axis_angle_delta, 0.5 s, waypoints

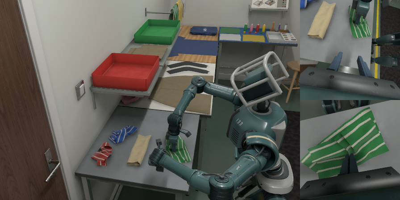R 448 -28 19, -1 0 -100, -5 100 0, 2. L 460 222 126, 1 -61 -79, -100 -1 0, 46. Base. Camera 259 1213 1095, 22 -83 -51, -97 -24 -3

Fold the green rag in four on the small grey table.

right position: 0.0 0.0 0.3; rotation: 0.22 -0.61 -0.77 0.3; gripper: 1.5
left position: -0.2 -0.4 -0.1; gripper: 4.9
base: 0.0 0.0 0.0
